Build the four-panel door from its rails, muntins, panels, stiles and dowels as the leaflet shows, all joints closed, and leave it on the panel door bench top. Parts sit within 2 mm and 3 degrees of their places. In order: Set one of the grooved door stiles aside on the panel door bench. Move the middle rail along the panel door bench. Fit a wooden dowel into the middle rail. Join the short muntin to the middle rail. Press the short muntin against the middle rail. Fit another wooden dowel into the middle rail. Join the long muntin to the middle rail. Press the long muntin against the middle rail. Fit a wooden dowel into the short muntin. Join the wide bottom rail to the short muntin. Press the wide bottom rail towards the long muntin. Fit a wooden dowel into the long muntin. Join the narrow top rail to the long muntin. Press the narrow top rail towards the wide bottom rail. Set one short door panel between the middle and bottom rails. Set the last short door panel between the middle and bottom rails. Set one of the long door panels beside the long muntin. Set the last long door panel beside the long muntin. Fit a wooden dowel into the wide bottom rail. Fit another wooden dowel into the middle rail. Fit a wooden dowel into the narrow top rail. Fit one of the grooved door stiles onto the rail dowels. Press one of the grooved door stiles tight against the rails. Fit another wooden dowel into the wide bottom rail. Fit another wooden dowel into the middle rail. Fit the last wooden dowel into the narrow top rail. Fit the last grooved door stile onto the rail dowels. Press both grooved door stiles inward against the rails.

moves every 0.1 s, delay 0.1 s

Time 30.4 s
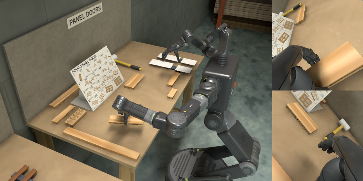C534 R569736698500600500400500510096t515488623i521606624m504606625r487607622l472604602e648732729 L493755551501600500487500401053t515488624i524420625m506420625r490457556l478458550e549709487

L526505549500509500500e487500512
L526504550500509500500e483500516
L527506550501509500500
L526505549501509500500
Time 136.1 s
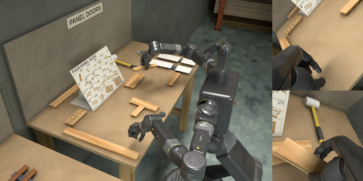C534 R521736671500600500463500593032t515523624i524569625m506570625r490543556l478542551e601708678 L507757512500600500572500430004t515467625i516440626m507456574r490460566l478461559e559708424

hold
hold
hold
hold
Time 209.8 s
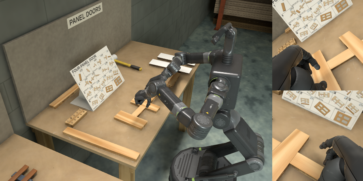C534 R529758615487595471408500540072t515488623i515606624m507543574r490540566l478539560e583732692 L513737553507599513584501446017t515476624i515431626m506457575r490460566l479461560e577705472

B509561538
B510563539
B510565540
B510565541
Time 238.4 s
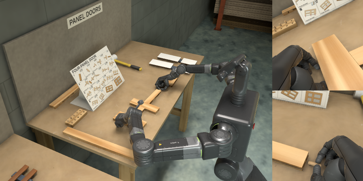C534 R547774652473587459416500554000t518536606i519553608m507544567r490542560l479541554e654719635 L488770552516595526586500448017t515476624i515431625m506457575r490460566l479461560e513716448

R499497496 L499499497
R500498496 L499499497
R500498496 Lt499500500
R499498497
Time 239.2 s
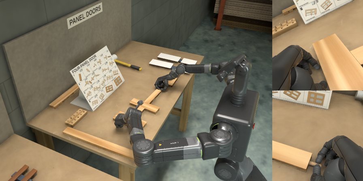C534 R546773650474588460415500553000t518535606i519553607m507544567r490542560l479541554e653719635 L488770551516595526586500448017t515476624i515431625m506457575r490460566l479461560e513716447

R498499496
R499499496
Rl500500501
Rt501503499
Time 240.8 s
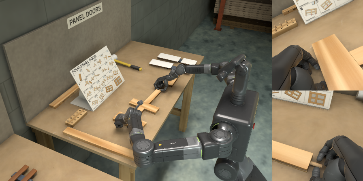C534 R545773649474588459415500553012t517527606i518564607m507544569r490541562l478540556e653719635 L488770551516595526586500448017t515476624i515431625m506457575r490460566l479461560e513716447

Ri499502500r500500502l500500502
Rr500500502
hold
Rm500500501r500500502l501500501
Rl501499502
hold
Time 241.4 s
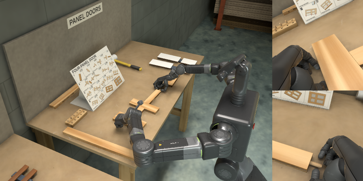C534 R545773649474588459415500553014t517527606i517568607m507544574r490540566l478540559e653719635 L488770551516595526586500448017t515476624i515431625m506457575r490460566l479461560e513716447

R501497500l500499501 L500498498
R502494502 L499498496
R503489504 L498499495
R504484504l501500500 L498499495
R504479505 L499499496
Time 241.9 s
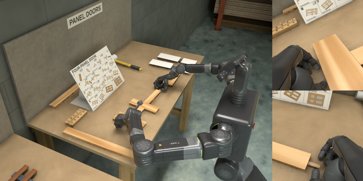C534 R546772650475588459415500553014t517527606i517568607m507544574r490540566l478539560e653718635 L487770551516595526586500448017t515476624i515431625m506457575r490460566l479461560e513716447

R504475505
R504476504
R503479503
R502485501
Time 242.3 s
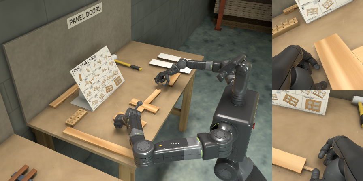C534 R548762653474588459415500553014t517527606i517568607m507544574r490540566l479539560e655716635 L487770550516595526586500448017t515476624i515431625m506457575r490460566l479461560e513716446

R501492500
hold
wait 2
Rt500497504i500504506m499499504
Rt500487514i500515515m498504522
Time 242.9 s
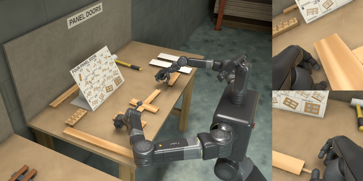C534 R548760653474588459415500553014t517527606i517568607m507544574r490540566l479539560e655715635 L487770550516595526586500448017t515476624i515431625m506457575r490460566l479461560e513716446

Rt500475518i503529517m498526543
Rt499468512i504528510m500552544
Rt500475504i503519502m501553528
Rt498487499i504506500m501538508
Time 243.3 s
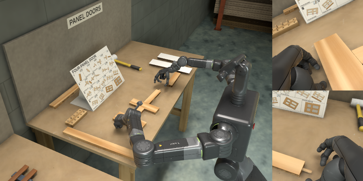C534 R548760653474588459415500553077t517498625i520600625m505579623r490540566l479539560e655715635 L487770550516595526586500448017t515476624i515431625m506457575r490460566l479461560e513716446

Rt498494499i503504499m501518500
hold
hold
R507494506504499498500t500502501i501499500m500497500
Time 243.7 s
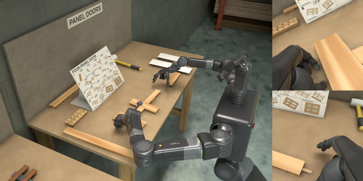C534 R548760653474588459415500553096t515488623i523603625m506605625r490540566l479539560e655715635 L487770550516595526586500448017t515476624i515431625m506457575r490460566l479461560e513716446

R514491514507498496500t500508501i501493500m500491500
R522488522511497494500t500513501i500491500m500488500
R527490526513496492500t500513501i500493499m500488500e509489499
R531492530515496491500i500492499m500488500
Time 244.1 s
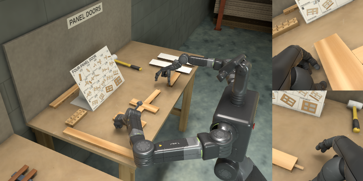C534 R553757659480592467414500551087t515494624i524595626m506598625r490540566l479539560e657714635 L487770550516595526586500448017t515476624i515431625m506457575r490460566l479461560e513716446

R532496531516496491500t500504499i500491500m500495500
R532500531516496491500t500502498i500495500m500495500
R530502530515496492500t500497499i500499500m500499500
R525504525512497493500t500503500i500497500m500495500r500501498l500500499
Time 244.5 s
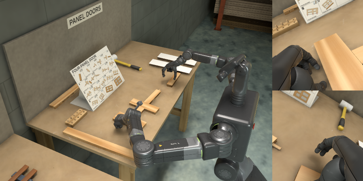C534 R567756675494599489411499545067t515505625i523586626m506587625r490540566l479539560e662710634 L487770550516595526586500448017t515476624i515431625m506457575r490460566l479461560e513716446

R519505518509497494500t500502500i500498500m500498500r500501500l500499500
R509502508505498497500t500505500
R504500502t500501500r500500501
R501498499501500500500t500504500i500498500m500498500r500500499l500501499
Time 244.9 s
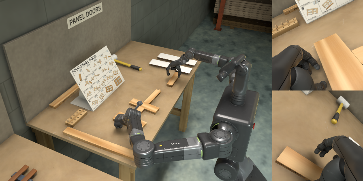C534 R574758682500600500409500542063t515506625i523584626m506584625r490541566l479539560e663710634 L487770550516595526586500448017t515476624i515431625m506457575r490460566l479461560e513716446

Rt500502500i500501500m501500500r500499500l500501500
Rt500503500i500499500m500499500
R500501499t500501500i500501500m500501500
R500506499
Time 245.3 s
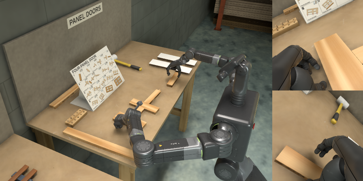C534 R574758682500600500409500542059t515509625i523584626m506584625r490540566l479539560e663710634 L487770550516595526586500448017t515476624i515431625m506457575r490460566l479461560e513716446

R500511499500501500500
R501515499
R501517499
R501517499
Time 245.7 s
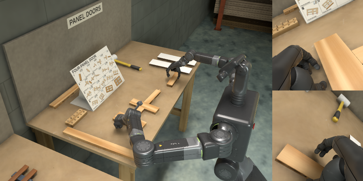C534 R574764682500600500410500543060t515509625i523584626m506584625r490540566l479539560e663712634 L487770550516595526586500448017t515476624i515431625m506457575r490460566l479461560e513716446

R500514498
R500510498
R500506498
hold
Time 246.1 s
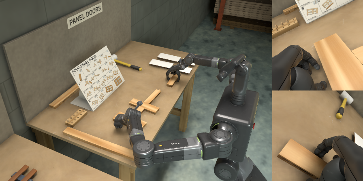C534 R574770682500600500410500543060t515509625i523584626m506584625r490540566l479539560e663713634 L487770550516595526586500448017t515476624i515431625m506457575r490460566l479461560e513716446

hold
Rt500502500i500498500m500497500
Rt500508500i500492500m500492500
Rt500512500i500488500m500488500
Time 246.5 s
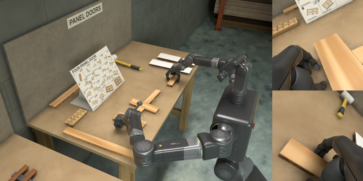C534 R574770682500600500410500543058t515510625i523583626m506583625r490540566l479539560e663713634 L487770550516595526586500448017t515476624i515431625m506457575r490460566l479461560e513716446

Rt500511500i500488500m500488500
Rt500510500i500489500m500489500
Rt500504499i500497499m500498499
Rt501518496i499493498m500494497r500501498l500500498
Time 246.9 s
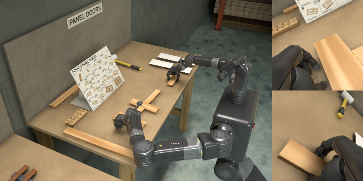C534 R574770682500600500410500543040t515518625i524572626m506573626r490540566l479539560e663713634 L487770550516595526586500448017t515476624i515431625m506457575r490460566l479461560e513716446

Rt503530491i498488496m499488495r500500497
R500498499t503533490i498485496m499486495r500500497l501500497
R500493499t503533489i498482495m499483494r500500497
R500486499t503532490r500500497l501501498
R501479499500500501500r500500497l501500498
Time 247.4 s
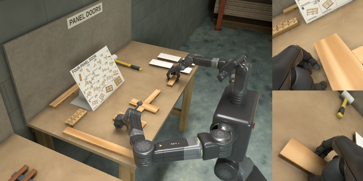C534 R574770682501600500410500543037t515521624i523573625m506573625r490540563l479539557e663713634 L487770550516595526586500448017t515476624i515431625m506457575r490460566l479461560e513716446

R501474498r500500497l500500498
R501472498
R500473499r500501497l500500498
R500477499
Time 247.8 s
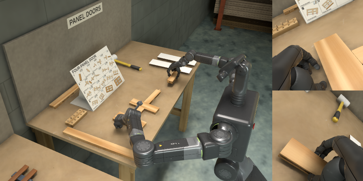C534 R574759682499600500410499543037t515521624i523573625m506573625r490540559l479540554e664711634 L487770550516595526586500448017t515476624i515431625m506457575r490460566l479461560e513716446

R500482499l500501498
R500489499
Rr499501499
hold
